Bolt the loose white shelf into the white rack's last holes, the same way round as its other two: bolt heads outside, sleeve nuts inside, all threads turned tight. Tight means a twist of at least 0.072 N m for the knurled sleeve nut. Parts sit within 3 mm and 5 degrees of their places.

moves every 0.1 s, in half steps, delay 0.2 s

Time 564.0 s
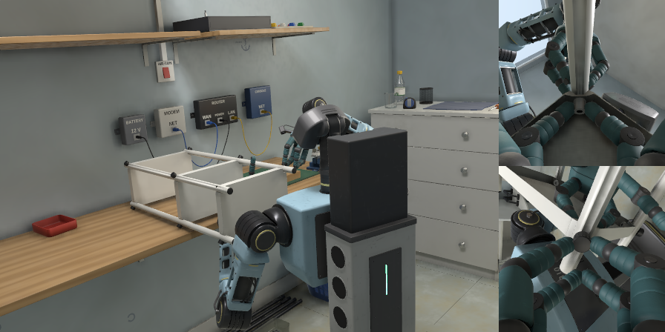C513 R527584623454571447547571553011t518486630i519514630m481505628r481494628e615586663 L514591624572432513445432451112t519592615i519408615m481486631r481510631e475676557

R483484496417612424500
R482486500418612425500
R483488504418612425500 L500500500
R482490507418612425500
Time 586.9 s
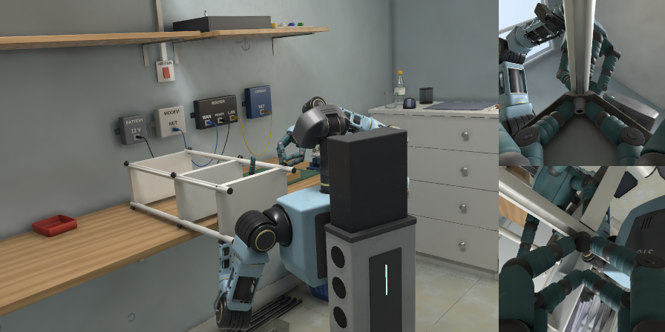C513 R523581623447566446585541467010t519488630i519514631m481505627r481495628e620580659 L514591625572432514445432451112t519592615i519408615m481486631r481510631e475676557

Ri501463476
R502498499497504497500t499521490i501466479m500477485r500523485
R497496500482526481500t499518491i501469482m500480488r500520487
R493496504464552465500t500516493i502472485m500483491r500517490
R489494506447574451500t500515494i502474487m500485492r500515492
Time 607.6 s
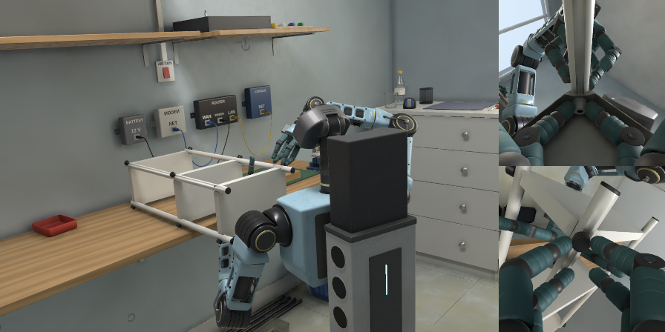C513 R519582629440567457487438422014t518485632i519515632m481512631r481487631e625569649 L513591625572432513445432451112t519592615i519408615m481486631r481510631e475676558

R503504503479528481500t500526485i500463474m500471479r500529479
R504502502479528481500t500527485i500462473m500472480r500528480
Rt500528484i500460471m500470478r500529478
Ri500459470m500470477r500530477
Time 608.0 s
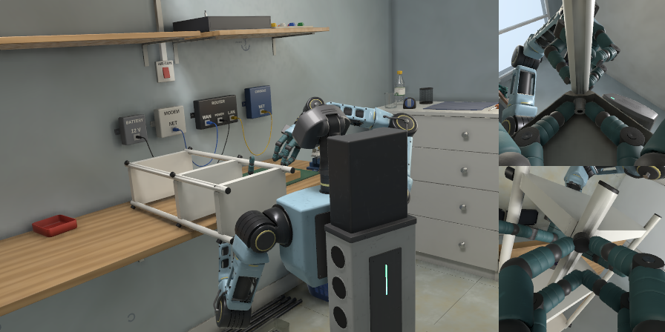C513 R519583630440568458475434429010t518487630i519513631m481505627r481495627e625568648 L513591625572432514445432451112t519592615i519408615m481486631r481510631e475676558

R502498499i500460470
hold
Ri500460471m500471478r500529478
R502498499499504498500
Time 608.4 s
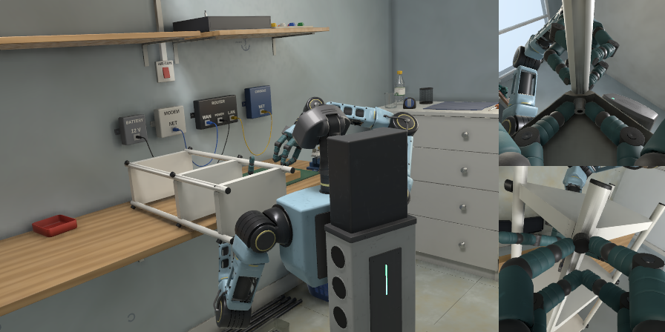C513 R519583630440569458471433432010t517487630i519513631m481504627r481495627e625567648 L513591625572432514445432451112t519592615i519408615m481486631r481510631e475676558

R503500500488516489500
R504502502479530481500
R504502502479528481500
R503500500486520486500t502527485i499461472r500529479
hold
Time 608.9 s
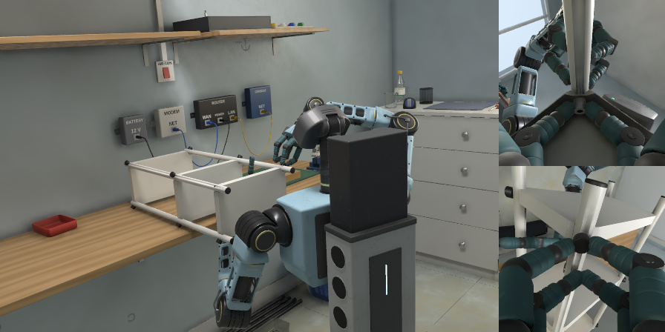C513 R520583630441569459459430441010t517487630i519513631m481504627r481495627e625566647 L513591626572432514445432451112t519592615i519408615m481486631r481510631e475676558

hold
hold
hold
R503500500488516489500
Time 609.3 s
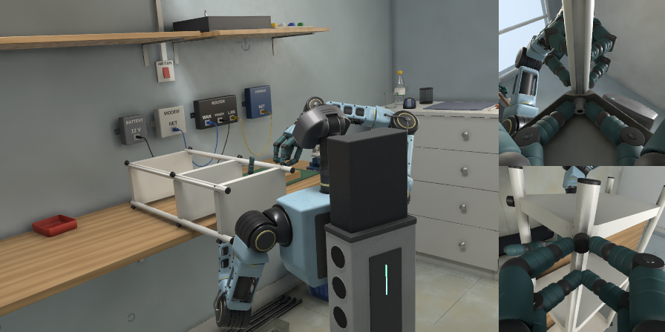C513 R520583630441570459455430444010t518487630i519513631m481504627r481495627e625566646 L513591626572432514445432451112t519592615i519408615m481486631r481510631e475676558

R504502502479528481500
R504502502478530479500
hold
hold
R500500500t500526485i499461472m500472479
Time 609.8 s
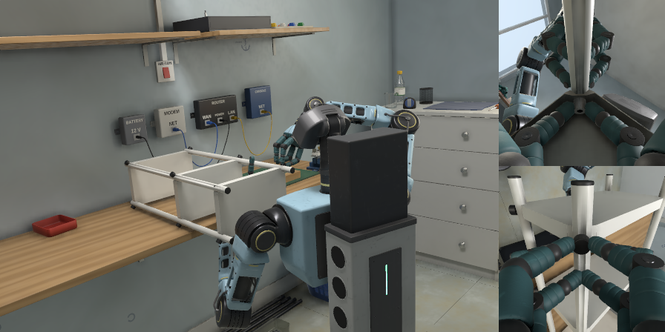C513 R520584631442571460444430456010t518487630i519513631m481504627r481495627e625565645 L513591626572432514445432451112t519592615i519408615m481486631r481510631e475676558

hold
hold
R501500502488516489500t500526485i499461471m500471478 L500500497
R504502502479530481500
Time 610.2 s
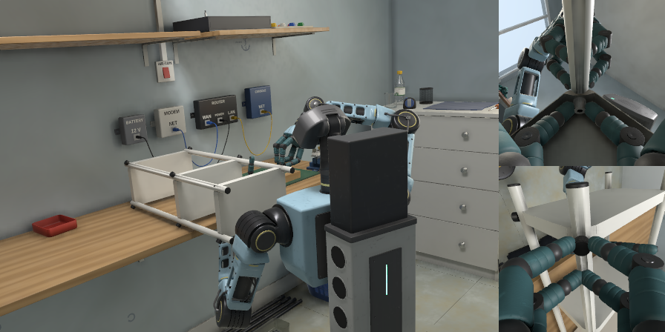C513 R520584631442571460442430459009t519487630i519513631m481505627r481495627e625565645 L513591626572432514445432451112t519592615i519408615m481486631r481510631e475676558

R504502502479530481500i499460471r500530478
hold
hold
R498502507 Lm500506500r500502500
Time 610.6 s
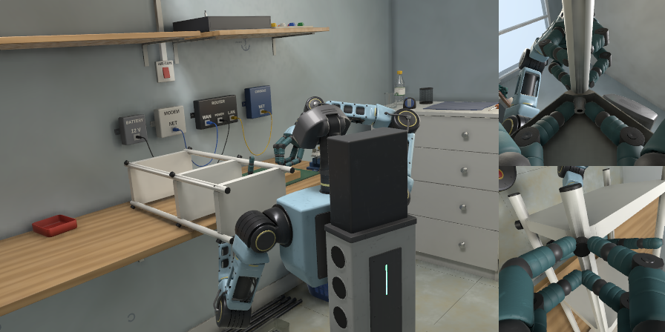C513 R521584630443572460432432474003t520490628i519509630m481505627r481495627e626563643 L513591626572432514445432451112t519592615i519408615m481486631r481510631e475676558

Rt499516492i500471479m500472481r500528481 Lm500510499r500504500
Rt498514493i500473481m500475483r500525483 Lm500511499r500505500
Rt499492504i500502501m500504502r500496502 Lm500513497
R497504505t499491504i500504502m500506503r500494503 Lm500515495r500501500
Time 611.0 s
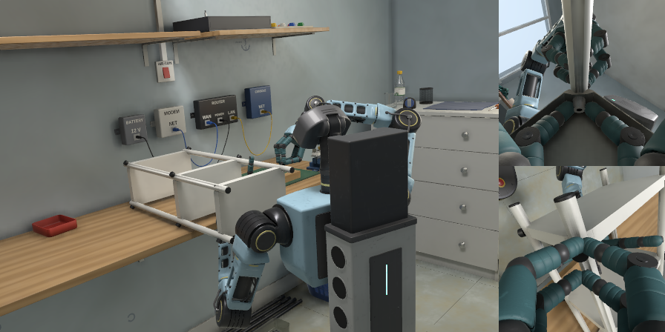C513 R521584630443572460431432476000t520496626i519506628m481505627r481495627e626563643 L512592626572432514446432450112t519592615i519408615m481486633r481513631e475676558

R498502507t499487504i500509502m500511503r500489503 Lm500516493r500498500
R501498507t499486503i500513501m500514502r500486502 Lm500514493r500497500
R505494506t499490501i500511500m500513501r500488501 Lm500512494r500494500
R511486507500500500500i500508500 L502496493500502500500m500510494r500491499
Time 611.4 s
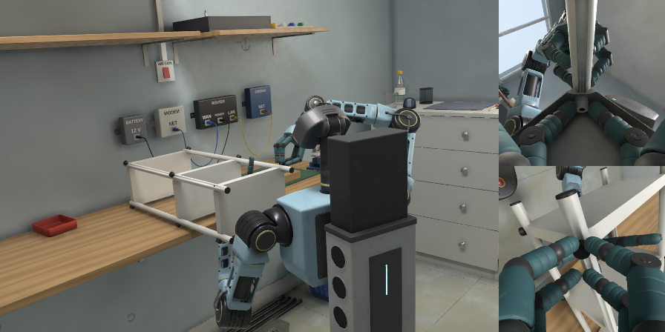C513 R521584632443572461431432476016t519484630i519516631m481514630r481486630e626563643 L513592626572432514446432450112t519592615i519408615m481489632r481515632e475676558

R515482509i500504500r500496500 L502496496m500509495r500487497
R516480510i500501500 Lm500509495r500485496
R516480510 Lr500484494
R512484508 Lr500484493
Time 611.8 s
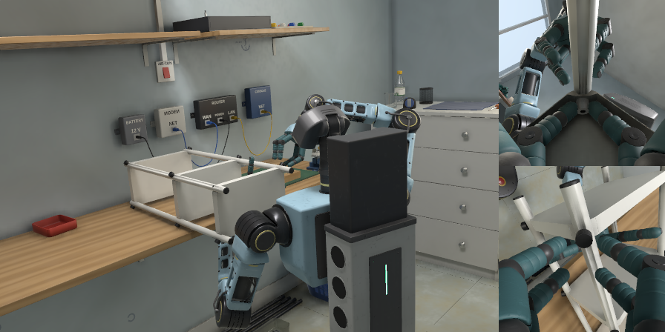C513 R522582633443572460431432476029t518478631i519523631m481522631r481478631e626564643 L513592626572432513445432451112t519592615i519408615m481488631r481513633e474676558

R508490504
hold
hold
Lt500493506i500510508m500499500r500497499
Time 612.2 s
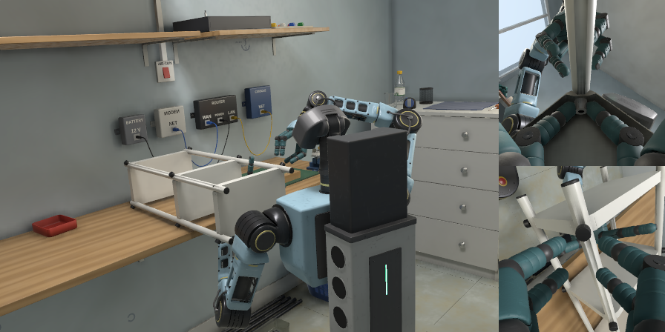C513 R524580634443572460431432476029t518478631i519523631m481523631r481478631e627564643 L513592626572432513445432451112t519592615i519408615m481487631r481511632e474676558

Lt500466516i500538516
Lt500463515
Lr500497499
Lt500484502i500517502
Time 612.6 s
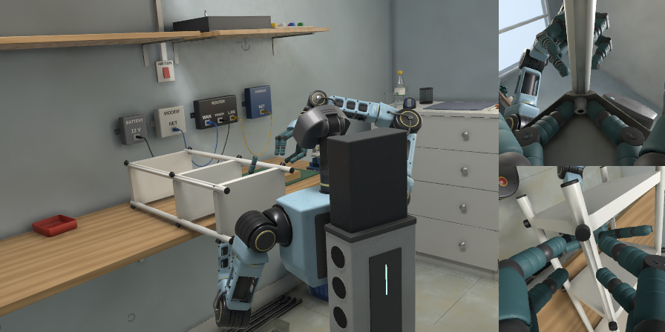C513 R524580634443572460431432476029t518478631i519523631m481523631r481478631e627564643 L513592626572432513445432451105t519560631i519439630m481485631r481512632e474676558

Lt500487500i500513500
Lt500488500i500512500
Lt500489500i500512500
Lt500488500i500512500
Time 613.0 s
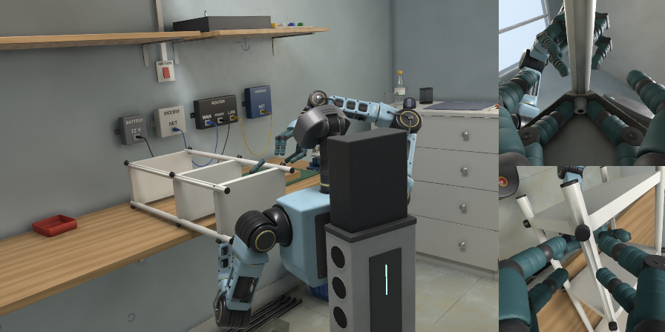C513 R524580634443572460431432476029t518478631i519523631m481523631r481478631e627564643 L513592626572432513445432451077t519546631i519453631m481485631r481512632e474676558

Lt500488500i500512500
Lt500488500i500512500
Lt500488500i500512500
Lt500488500i500512500
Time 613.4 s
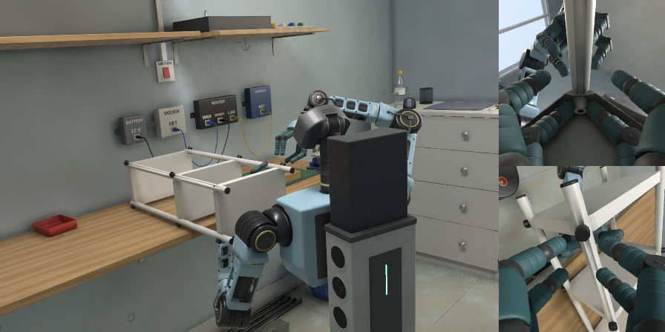C513 R524580634443572460431432476029t518478631i519523631m481523631r481478631e627564643 L513592626572432513445432451046t519530631i519468631m481485631r481512632e474676558

Lt500489500i500512500
Lt500494500i500505500
Lt500497500i500505500
Li500504500m500497500r500506499
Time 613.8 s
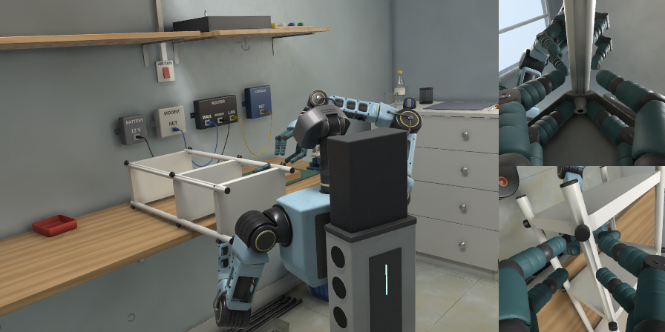C513 R524580634443572460431432476029t518478631i519523631m481523631r481478631e627564643 L513592626572432513445432451024t519518631i519479631m481485631r481512632e474676558

R502496499 L500500497r500508498
R504494502 L499502496m500497500r500508498
R509488505 L495506494r500503499
R513482510e505496493 L491510492m500499500r500502500
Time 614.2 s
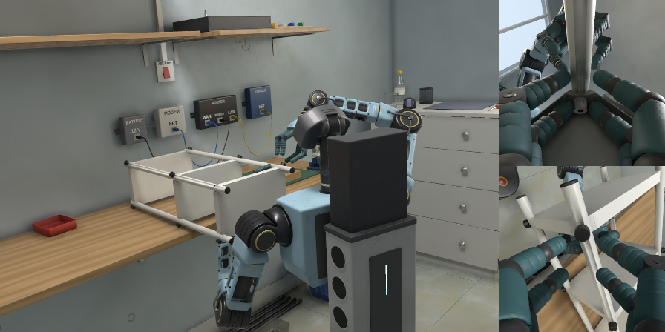C513 R524579634443572460431432476029t518478631i519523631m481523631r481478631e627564643 L513592626572432513445432451020t519518631i519482631m481483631r481517631e474676558

R521472516 L485514491502500499500r500500501
R525464521 L481520492502502496500r500499501
R522468518 L482520494
hold
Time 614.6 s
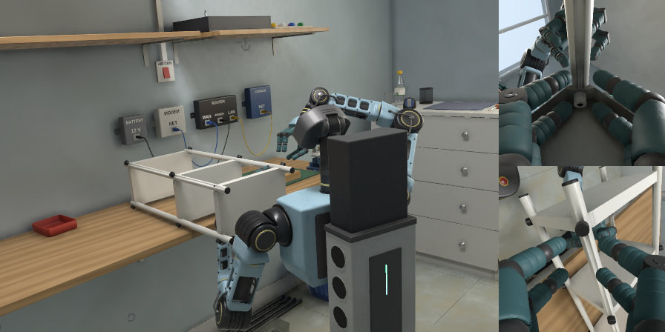C513 R527576637443572460431432476029t518478631i519523631m481523631r481478631e628564642 L511594625572431513445433451019t519518631i519483631m481482631r481519631e475676556

L495506497
hold
hold
hold
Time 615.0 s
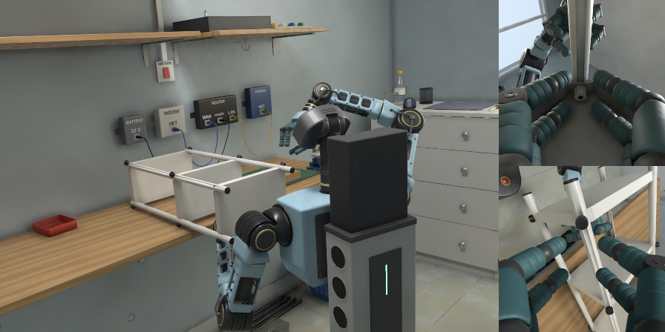C513 R529573638443572460431432476029t518478631i519523631m481523631r481478631e628564642 L509595624571430512443434451019t519518631i519483631m481482631r481518631e476677554

L492500496504496489500
L482500494509492477500
L468500490514488457500
L457502486520484445500
L448516481513482443500
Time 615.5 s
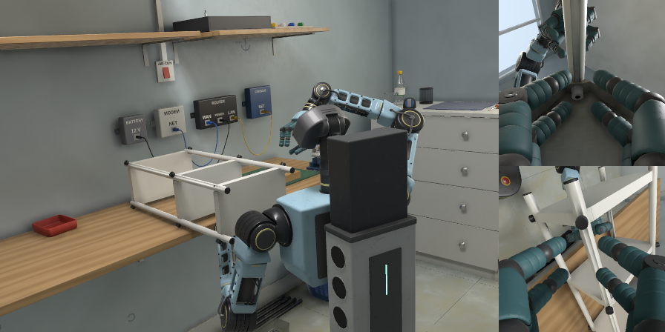C513 R529574638443572460431432476029t518478631i519523631m481523631r481478631e628564642 L506595623561421512437444446019t519518631i519483631m481482631r481518631e482678553

L441532476503480451500
L434556466486480467500
L431576461470484483500
L441592463462490495500
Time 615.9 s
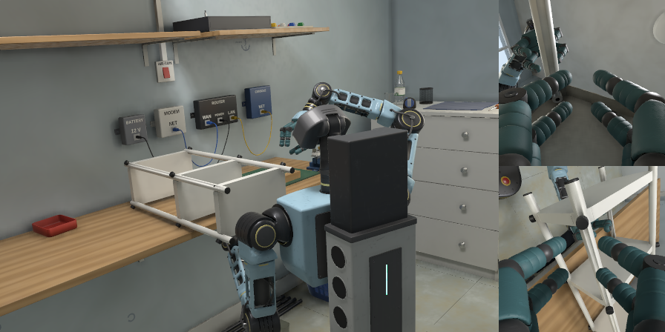C513 R529574638443572460431432476029t518478631i519523631m481523631r481478631e628564642 L498599621539409515431460439019t519518631i519483631m481482631r481518631e497680546

L457604473463496499500
L484612490470504498500
R502500499 L508620506480510498500
L525624518486516496500
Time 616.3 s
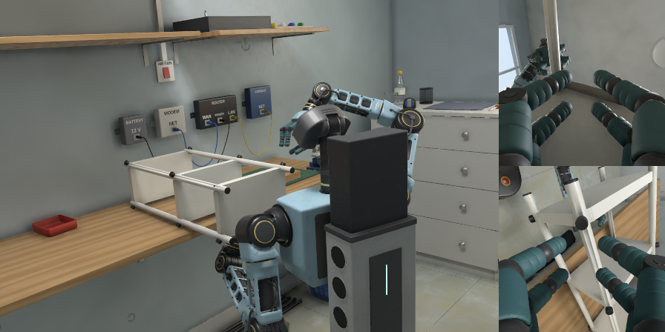C513 R529573638443572460431432476029t518478631i519523631m481523631r481478631e628564642 L490616617536413535433450446019t519518631i519483631m481482631r481518631e499678530

L533626522491518495500
L533626522492518496500
L525622515493514498500
L487606487490502503500
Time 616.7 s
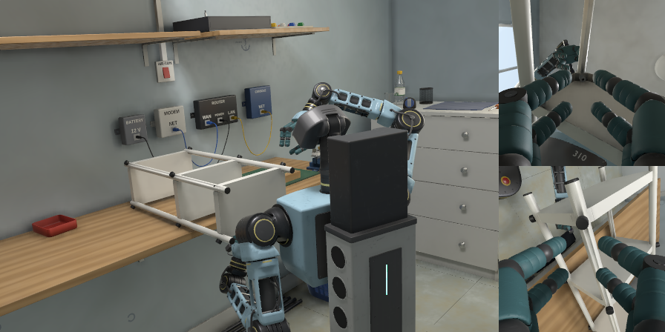C513 R529574638443572460431432476029t518478631i519523631m481523631r481478631e628564642 L495636621537414536427449455019t519518631i519483631m481482631r481518631e500677529

L443588456486490509500
L406572427485478513500
L388564411483472517500
L380558401481468518500
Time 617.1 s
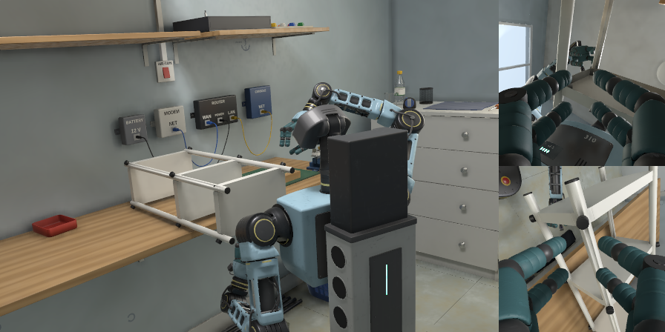C513 R529574638443572460431432476029t518478631i519523631m481523631r481478631e628564642 L489649616538418542430445456019t519518631i519483631m481482631r481518631e498677525

L378554398480466519500
L378552396480466519500
L380550394478466518500e473464439
L380546391476464517500
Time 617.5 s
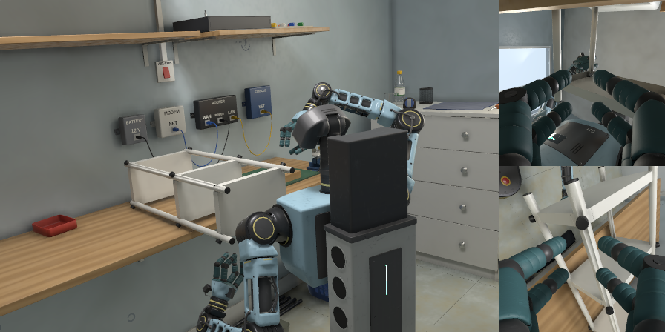C513 R529574638443572460431432476029t518478631i519523631m481523631r481478631e628564642 L468660600537428559446432451019t519518631i519483631m481482631r481518631e494672515

L380544391474464519500
L382542390471462518500
L386540392471462516500
L400532403475466513500
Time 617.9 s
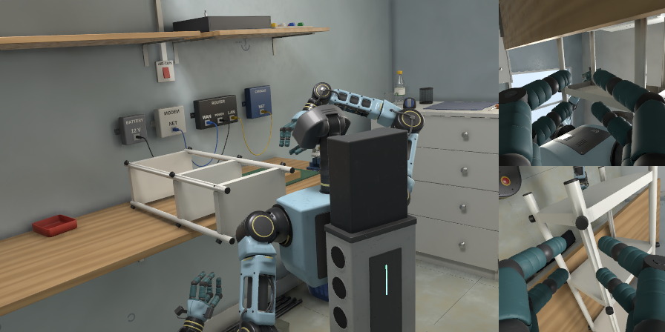C513 R529574638443572460431432476029t518478631i519523631m481523631r481478631e628564642 L449667584531442575463420453019t519518631i519483631m481482631r481518631e490666506

L421524423479474512500
L448514449486482509500
hold
hold
